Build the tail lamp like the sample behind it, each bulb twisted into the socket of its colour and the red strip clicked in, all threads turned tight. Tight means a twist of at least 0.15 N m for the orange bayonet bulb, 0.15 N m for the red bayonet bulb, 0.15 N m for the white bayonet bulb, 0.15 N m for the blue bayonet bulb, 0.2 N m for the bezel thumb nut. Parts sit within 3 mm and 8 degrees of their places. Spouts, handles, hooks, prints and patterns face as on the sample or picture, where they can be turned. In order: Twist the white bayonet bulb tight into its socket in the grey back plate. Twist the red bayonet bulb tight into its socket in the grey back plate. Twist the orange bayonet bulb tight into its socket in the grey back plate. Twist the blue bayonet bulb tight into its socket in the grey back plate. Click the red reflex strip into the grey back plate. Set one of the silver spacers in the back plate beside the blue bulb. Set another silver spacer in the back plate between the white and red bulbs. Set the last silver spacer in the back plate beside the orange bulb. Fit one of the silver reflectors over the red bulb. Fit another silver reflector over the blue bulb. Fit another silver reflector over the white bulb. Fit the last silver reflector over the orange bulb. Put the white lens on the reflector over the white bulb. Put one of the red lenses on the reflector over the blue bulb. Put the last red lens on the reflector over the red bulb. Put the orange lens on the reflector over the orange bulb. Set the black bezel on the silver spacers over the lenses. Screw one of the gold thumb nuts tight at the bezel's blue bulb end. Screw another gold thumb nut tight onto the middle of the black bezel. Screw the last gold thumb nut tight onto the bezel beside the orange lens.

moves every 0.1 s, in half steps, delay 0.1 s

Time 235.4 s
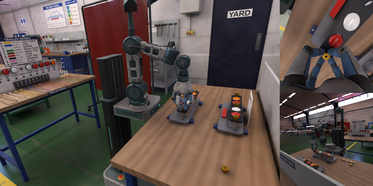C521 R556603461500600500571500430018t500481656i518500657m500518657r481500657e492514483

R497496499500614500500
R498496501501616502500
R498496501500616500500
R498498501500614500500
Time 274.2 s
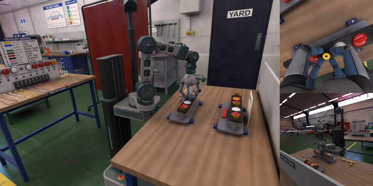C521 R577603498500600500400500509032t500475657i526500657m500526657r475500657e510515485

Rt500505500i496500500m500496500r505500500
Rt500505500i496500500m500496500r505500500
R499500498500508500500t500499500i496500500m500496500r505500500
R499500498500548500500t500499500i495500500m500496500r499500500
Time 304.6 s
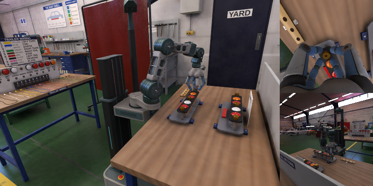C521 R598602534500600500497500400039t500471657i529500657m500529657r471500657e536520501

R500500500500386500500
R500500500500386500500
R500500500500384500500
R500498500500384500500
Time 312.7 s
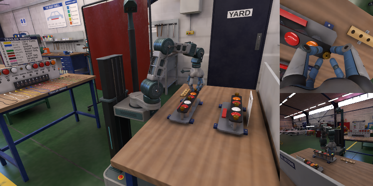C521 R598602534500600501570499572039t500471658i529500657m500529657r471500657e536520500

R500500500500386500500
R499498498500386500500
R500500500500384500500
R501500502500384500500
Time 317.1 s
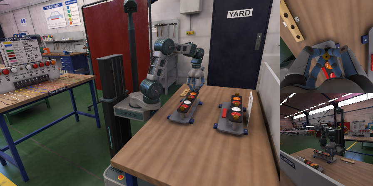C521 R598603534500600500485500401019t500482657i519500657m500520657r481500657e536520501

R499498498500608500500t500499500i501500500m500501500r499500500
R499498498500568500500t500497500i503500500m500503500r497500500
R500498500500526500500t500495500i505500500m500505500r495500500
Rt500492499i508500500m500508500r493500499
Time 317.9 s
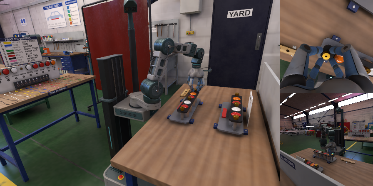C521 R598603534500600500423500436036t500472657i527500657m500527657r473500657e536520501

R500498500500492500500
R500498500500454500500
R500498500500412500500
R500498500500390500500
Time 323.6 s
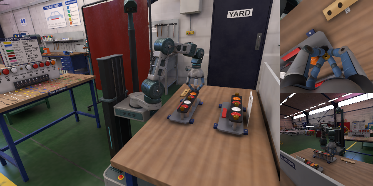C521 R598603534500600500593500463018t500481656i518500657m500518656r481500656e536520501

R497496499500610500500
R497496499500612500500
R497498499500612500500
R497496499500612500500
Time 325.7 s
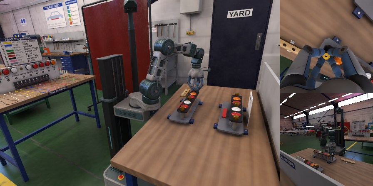C521 R598603534500600500435500424018t500481656i518500657m500518656r481500656e536521501

R498482501t500498500i502500500m500502500r498500500
R498468501t500496500i504500500m500504500r496500500
R498448501t500496500i504500499m500504499r496500500
R500432500i506500500m500506500r496500500
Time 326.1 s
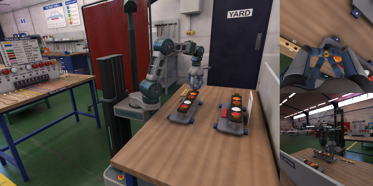C521 R597598534500600500434500425024t500478656i521500657m500521657r478500656e536520500

R500420500t500497501r496500501
R500418500t500497501i504500501m500504501
R500432500500500500500r497500501
R502452499
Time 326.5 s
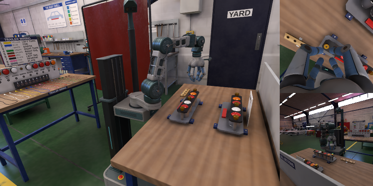C521 R597582534500600500434500425033t500474657i526500657m500526657r474500657e534519500

R500474500
hold
hold
hold
hold
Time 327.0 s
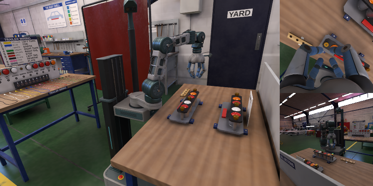C521 R597577534500600500434500425035t500473657i527500658m500527657r473500657e534518500

hold
R500502500
hold
hold
hold
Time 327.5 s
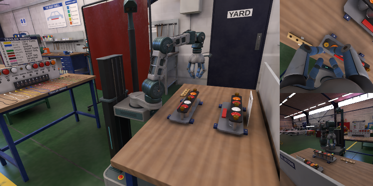C521 R597577534500600500434500425035t500473657i527500658m500527657r473500657e534518500

hold
hold
hold
hold
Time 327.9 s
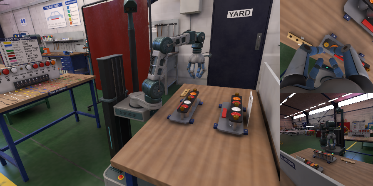C521 R597577534500600500434500425035t500473657i527500658m500527657r473500657e534518500

hold
hold
hold
hold
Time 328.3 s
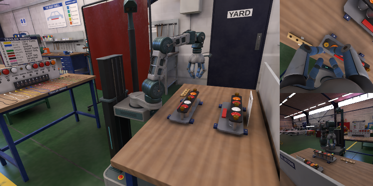C521 R597577534500600500434500425035t500473657i527500658m500527657r473500657e534518500

done
